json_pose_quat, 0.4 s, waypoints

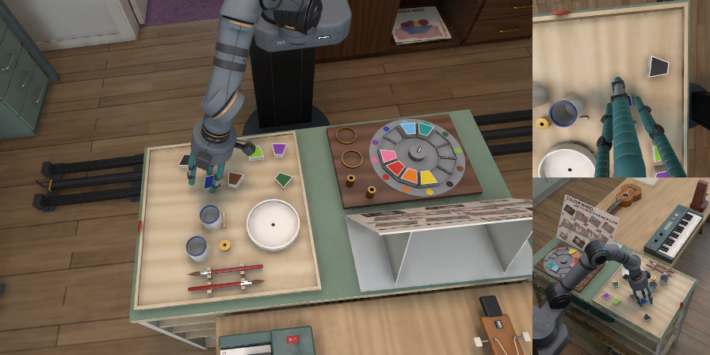R 559 -282 37, 4 -32 -95, -80 -58 16, 53. Base. Camera 1062 -107 880, -50 -1 -87, 10 99 -7
{"arm": {"position": [0.559, -0.282, 0.037], "rotation": [0.137, 0.885, -0.436, 0.093], "gripper": 0.053}, "base": [0.000, 0.000, 0.000]}

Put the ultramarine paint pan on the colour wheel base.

{"arm": {"position": [0.559, -0.282, 0.035], "rotation": [0.141, 0.885, -0.435, 0.091], "gripper": 0.013}, "base": [0.000, 0.001, 0.000]}
